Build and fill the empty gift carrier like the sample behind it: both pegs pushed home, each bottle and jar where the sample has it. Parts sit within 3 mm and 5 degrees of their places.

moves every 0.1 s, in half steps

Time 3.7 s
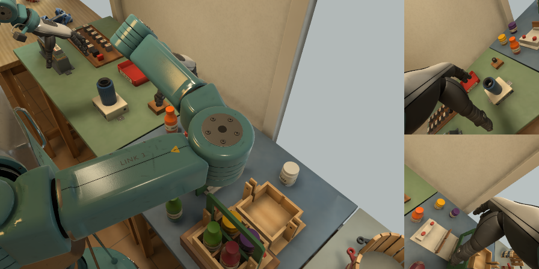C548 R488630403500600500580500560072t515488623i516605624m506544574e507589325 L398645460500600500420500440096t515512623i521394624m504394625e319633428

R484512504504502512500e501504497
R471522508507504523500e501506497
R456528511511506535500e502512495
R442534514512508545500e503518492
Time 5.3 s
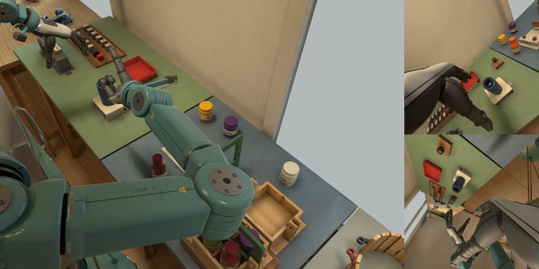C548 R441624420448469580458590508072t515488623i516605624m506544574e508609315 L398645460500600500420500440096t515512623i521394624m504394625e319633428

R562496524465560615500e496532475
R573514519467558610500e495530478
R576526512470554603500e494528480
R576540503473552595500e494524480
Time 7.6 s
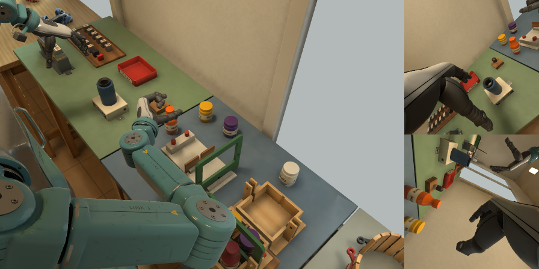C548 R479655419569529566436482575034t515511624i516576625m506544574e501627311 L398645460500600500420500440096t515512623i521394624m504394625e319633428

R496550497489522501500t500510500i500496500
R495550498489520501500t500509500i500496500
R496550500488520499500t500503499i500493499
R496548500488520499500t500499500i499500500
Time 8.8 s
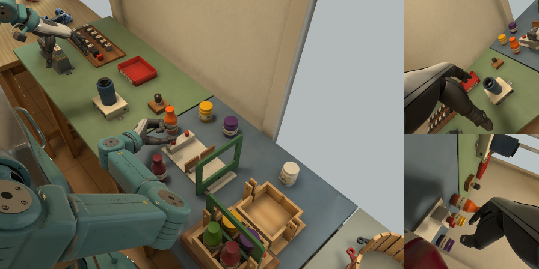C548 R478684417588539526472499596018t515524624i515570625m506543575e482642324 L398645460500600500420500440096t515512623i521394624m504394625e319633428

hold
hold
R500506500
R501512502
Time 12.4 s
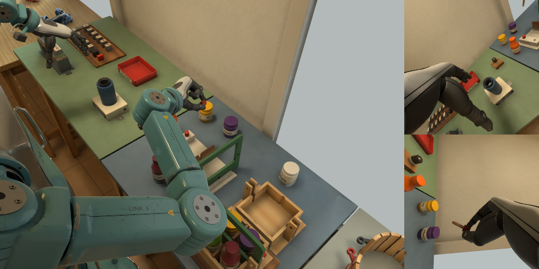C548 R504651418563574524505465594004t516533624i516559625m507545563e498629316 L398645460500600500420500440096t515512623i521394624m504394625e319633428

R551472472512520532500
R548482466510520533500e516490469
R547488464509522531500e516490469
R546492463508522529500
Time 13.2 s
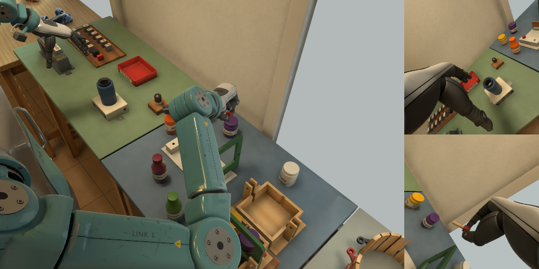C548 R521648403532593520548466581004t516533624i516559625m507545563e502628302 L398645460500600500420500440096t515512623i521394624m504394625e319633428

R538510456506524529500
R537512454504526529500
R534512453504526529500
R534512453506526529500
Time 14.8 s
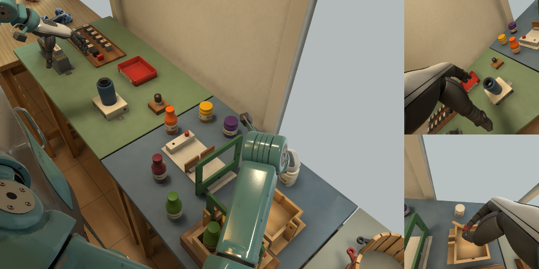C548 R542656364475591534596519520004t516533624i516559625m507545563e501627278 L398645460500600500420500440096t515512623i521394624m504394625e319633428

hold
hold
hold
B502496497
B509488490
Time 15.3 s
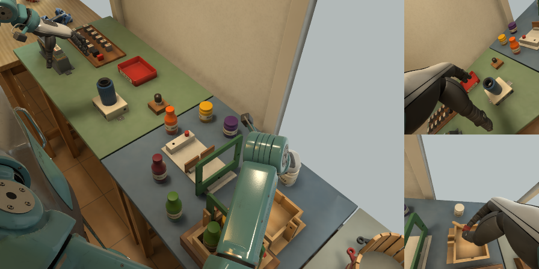C548 R542656364475591534596519520004t516533624i516559625m507545563e502627277 L398645460500600500420500440096t515512623i521394624m504394625e319633428

B519477481
B528466473
B533459468
B533457467
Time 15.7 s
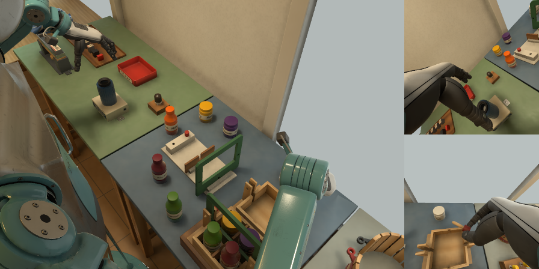C548 R558656350477591535597519513004t516533624i516559625m507545563e514627264 L421645456500600500416500446096t515512623i521394624m504394625e344633428

B531460468
B526467473
R498498501500502500500 B518478482
B508490492
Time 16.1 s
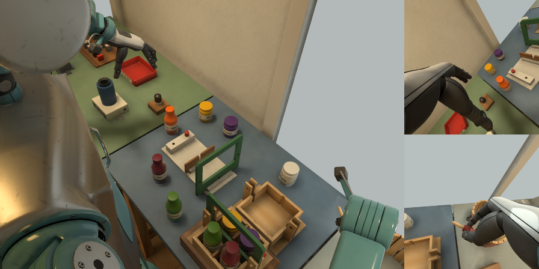C548 R581657328480591538598520504004t516533624i516559625m507545563e526627249 L454645446500600500411500454096t515512623i521394624m504394625e370633427

hold
hold
R498500501
hold
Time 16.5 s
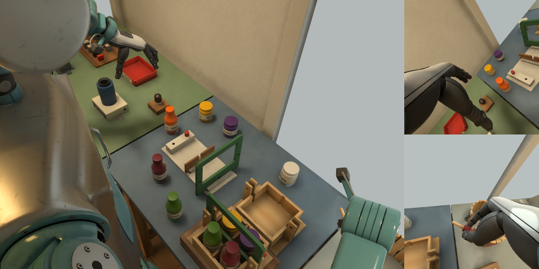C548 R580656328481591538598519503004t516533624i516559625m507545563e526627249 L454645446500600500411500454096t515512623i521394624m504394625e370633427

hold
hold
L505506494500506500500t500499500i500501500m500501500
L514512485500512500500t500498501i500502501m500503500
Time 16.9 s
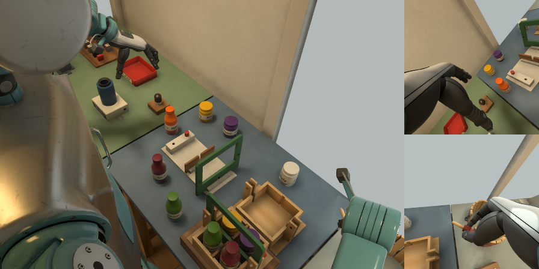C548 R580656328481591538598519503004t516533624i516559625m507545563e526627249 L455646445500600500410500455096t515512623i521395624m504394625e370633427

L524522475500522500500t500496501i500502501m500502500
L534532465500530500500t500486503i500510502m500507500
L539538458500536500500t500493501i500507501m500504500
L542538456500538500500t500495500i500505500m500507500
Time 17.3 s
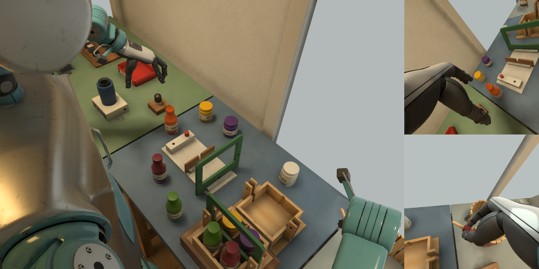C548 R580656327481591538598519503004t516533624i516559625m507545563e526627249 L461652439500600500403500474084t515502625i521405627m504400625e372632428

L541538454500538500500t500500499i500502498m500505500
L542540456499538498500t500496499i500501498m500507500
L542540456499538498500m500505500
L542538456499538498500t500494500i500505499m500507500
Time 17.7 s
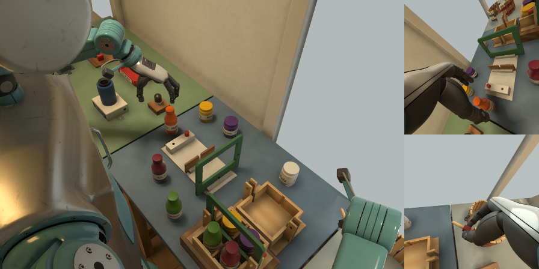C548 R580656327481591538598519503004t516533624i516559625m507545563e526627249 L470660429500600500400500503076t515499624i521408626m504406625e377632433

L541538454499538498500t500495500i500508499
L541538454499538498500t500492500i500505500m500507500
L544540455500538500500t500490500i500504500m500510500e554528502
L544540455500538500500t500493500i500505500m500507500e558532497
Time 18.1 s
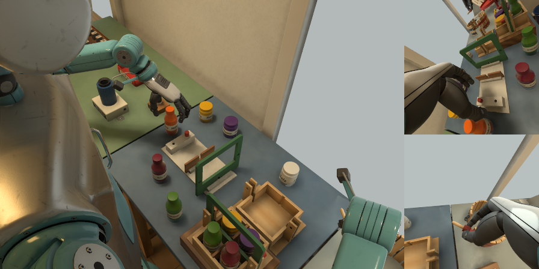C548 R580656327481591538598519503004t516533624i516559625m507545563e526627249 L479669419500600500405500531061t515491624i521415626m504415625e388636435

L541538454499538498500i500510500m500510500e557532493
L541538454499538498500t500495500i500511500
L542538456500538500500t500490500i500506500
L542538456500538500500t500489500i500505500m500506500
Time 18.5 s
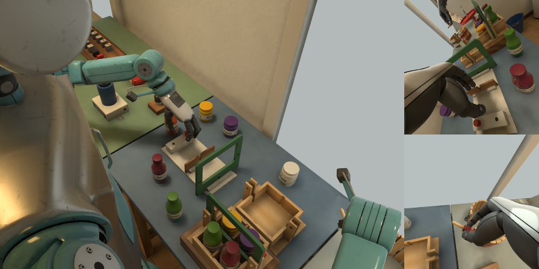C548 R580656327481591538598519503004t516533624i516559625m507545563e526628249 L488677410500600500417500556044t515484624i521426626m504424625e400642434

L540538457500536500500t500490500i500506500
L537534460500532500500t500495500m500505500
L527526470499526498500t500497500i500506500m500505500
L517516480499516498500t500497500i500504500m500505500
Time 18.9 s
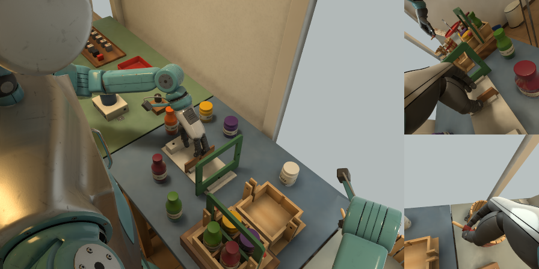C548 R580656327481591538598519503004t516533624i516559625m507545563e526628249 L495684402500600500432500573030t516475624i521431626m504429625e412646431

L508508491500508500500t500498500m500501500
Lt500489498i500508498m500503499
Lt500498500i500502500m500501500
Lt500492498i500505498m500504499
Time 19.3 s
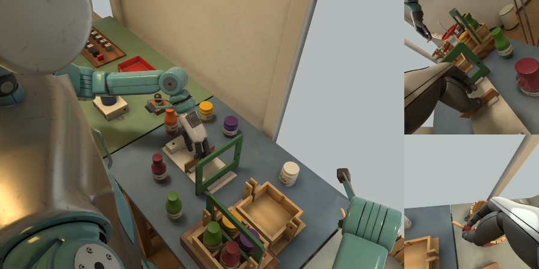C548 R580656327481591538598519503004t516533624i516559625m507545563e526628249 L497685400500600500436500577018t516468624i521438625m504433625e414646430

Lt499504501i500496501m500501501
hold
L500502500
L500508500t500502500
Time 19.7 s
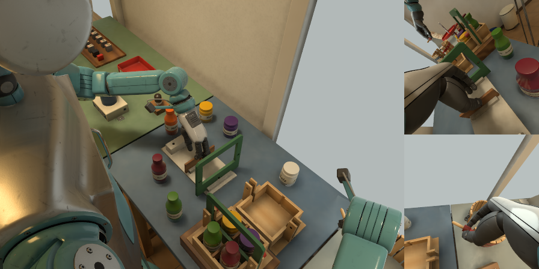C548 R580656327481591538598519503004t516533624i516559625m507545563e526628249 L497685400500600500436500577022t515471624i521435625m504434626e414646430

L500516500
L501526502
L501532502
L500536500
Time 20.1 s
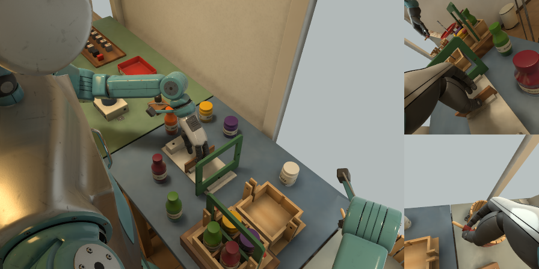C548 R580656327481591538598519503004t516533624i516559625m507545563e526628249 L497690401500600500436500577023t515472624i521434626m504434626e414647429

L500530500500498500500t500495501i500506500m500506500
L501520502
L501510502t500495500i500506500m500506499
L500504500t500494499i500506499m500506499
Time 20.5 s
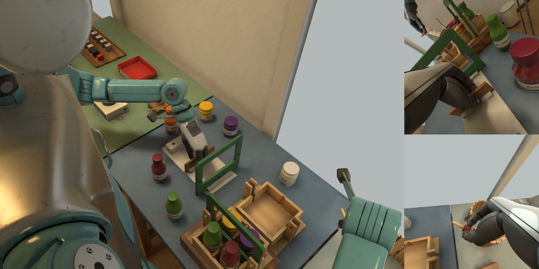C548 R580656327481591538598519503004t516533624i516559625m507545563e526628249 L497695401500600500435500576014t515468625i521439626m504439626e413648428

Lt500494500i500506500m500506500
Lt500495500i500506500
Lt500496500i500505500m500505500
Lt500498499i500502499m500501499
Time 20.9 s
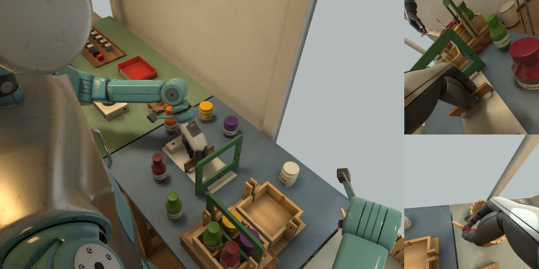C548 R580656327481591538598519503004t516533624i516559625m507545563e526628249 L497695401500600500435500576003t515463625i521445626m504445626e413648428

Lt501492497i500504498m500502498
Lt501487495i500507497m500504498
Lt502484494i499509496m500505497
Lt501486495
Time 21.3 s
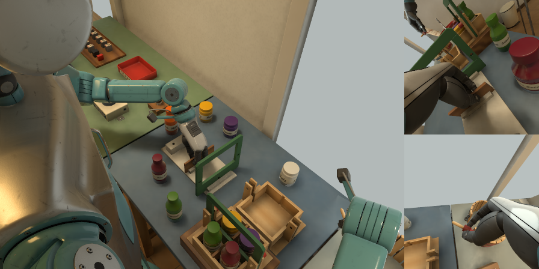C548 R580656327481591538598519503004t516533624i516559625m507545563e526628249 L497695401500600500435500576002t515462624i521445625m504445625e413648428

hold
L500496500
L500488500m500505498
L500472500
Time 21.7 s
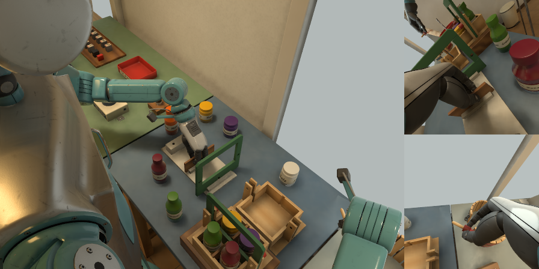C548 R580656327481591538598519503004t516533624i516559625m507545563e526628249 L497694401500600500435500576001t515462624i520446625m504445625e413648428

L500452500
L500430500
L500410500498500501500
L500398500
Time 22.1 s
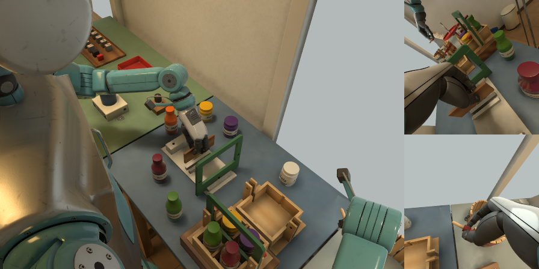C548 R580656327481591538598519503004t516533624i516559625m507545563e526628249 L497680401500600500435500576001t515462624i520446625m504445625e415645432

L501394502497500502500
L505398496e539478516
L510408490500500503500
L520426480500500503500
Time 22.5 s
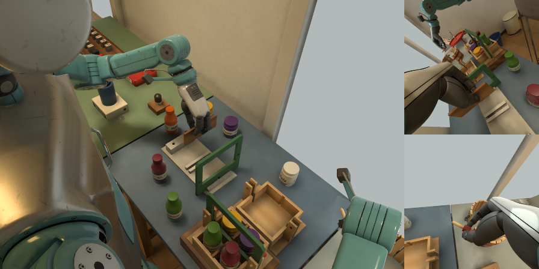C548 R580656327481591538598519503004t516533624i516559625m507545563e526627249 L498658400498600499435500576001t515462624i520446625m504445625e423640436

L533444470497500502500
L546464458497500502500
L557482445
L565498437498500501500
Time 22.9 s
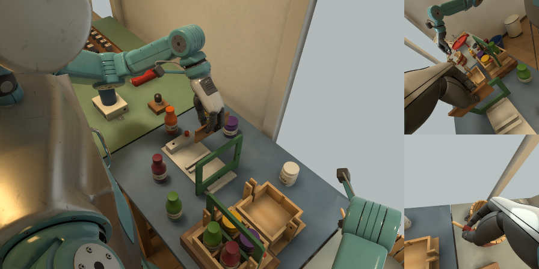C548 R580656328481591538598519503004t516533624i516559625m507545563e526627249 L505650393497600497435500576001t515462624i520446625m504445625e437638433

L572508429498500501500
L577514425498500501500
L577516425
L577516425497500500500e566484448
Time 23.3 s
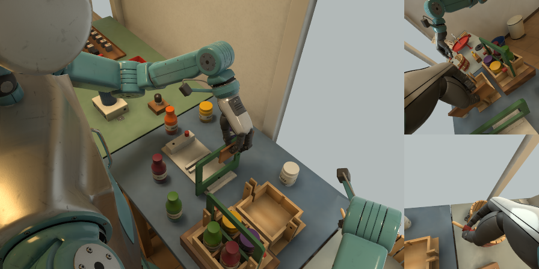C548 R580656327481591538598519503004t516533624i516559625m507545563e526627249 L523652376495600497435499576001t515462624i520446625m504445625e453637422

L577516425e564474452
L575518429498498501500e561474447
L570524433
L560538443
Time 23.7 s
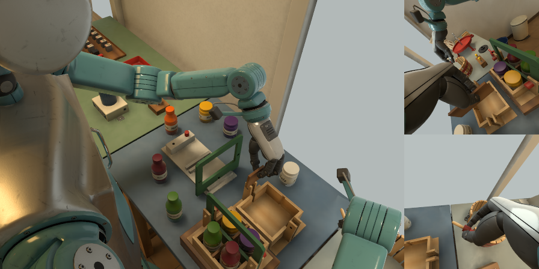C548 R580657327481591538598519503004t516533624i516559625m507545563e526627249 L538656360493600495435499576001t515462624i520446625m504445625e467631410

L544556459499500498500
L528574477e505506474
L512588489497500500500e496512491
L503582498
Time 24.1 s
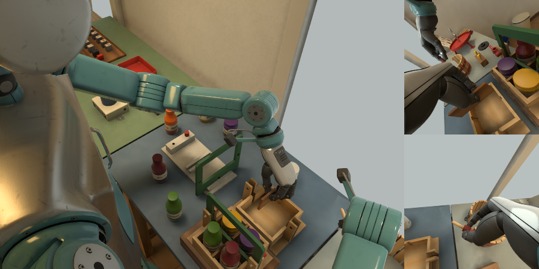C548 R580656327481591538598519503004t516533624i516559625m507545563e526627249 L545671354493600495435499576001t515462624i520446625m504445625e469632403

Rt500509498i502490497 L500560503
L500532500
L500514500
hold
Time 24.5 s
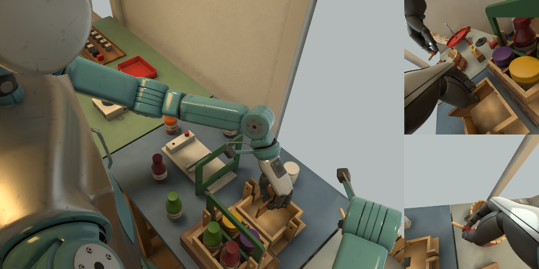C548 R580656327481591538598519503004t515533624i516559625m507545563e526627249 L545679354493600494435500576001t515462624i520446625m504445625e468634402

hold
hold
L500502500
L500506500e502494506
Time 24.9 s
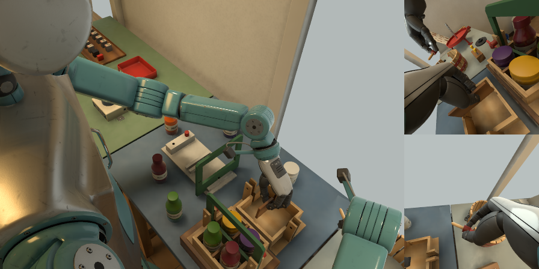C548 R580656327481591538598519503004t515533624i516558625m507545563e526627249 L545680354493600494435500576001t515462624i520446625m504445625e468634402

L502510499502502499500e505490506
L503512500e505492504
L501514502
L501514502
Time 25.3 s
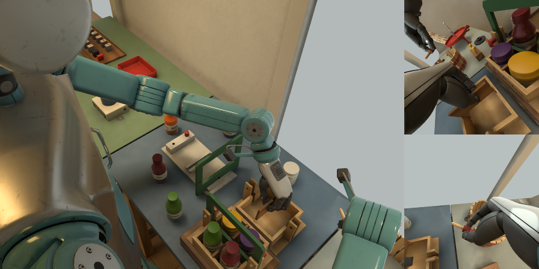C548 R580656327481591538598519503004t515533624i516558625m507545563e526627249 L546682354494600495436500577001t515462624i520446625m504445625e469633402

Rt502510497i501491497 L501512502
L502508499
L500504500
hold
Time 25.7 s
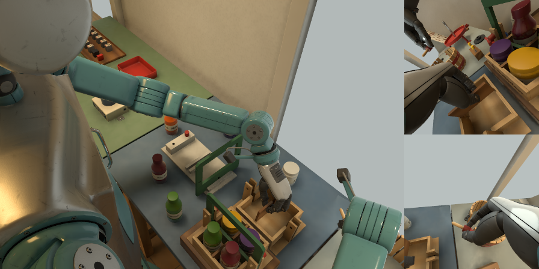C548 R580656327481591538598519503004t515533624i516559625m507545563e526627249 L546684354494600495436500577001t515462624i520446625m504445625e469633402

hold
hold
L500502500502500499500
L499504498503500498500
L499508498505500496500
